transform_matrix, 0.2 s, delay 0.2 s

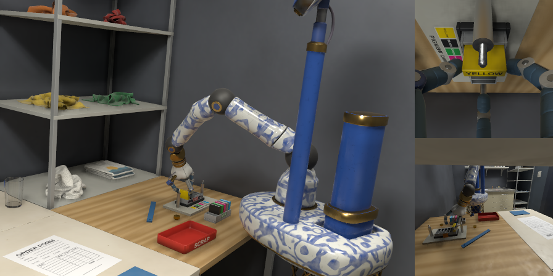R 596 85 84, 19 -46 -87, 97 -8 25, 54, tips 0 -35 147, 31 19 147, -29 17 146. Base. Camera -920 1199 687, 77 -61 -19, -60 -79 10
matrix: 0.181 0.966 0.185 0.596 0.883 -0.077 -0.463 0.085 -0.433 0.247 -0.867 0.084; gripper: 0.054; thumb: 0.000 -0.035 0.147; index: 0.031 0.019 0.147; middle: -0.029 0.017 0.146
base: 0.000 0.000 0.000

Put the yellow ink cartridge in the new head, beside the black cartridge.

matrix: 0.181 0.966 0.185 0.596 0.883 -0.077 -0.463 0.085 -0.433 0.247 -0.867 0.093; gripper: 0.032; thumb: 0.000 -0.027 0.144; index: 0.021 0.011 0.144; middle: -0.021 0.012 0.144
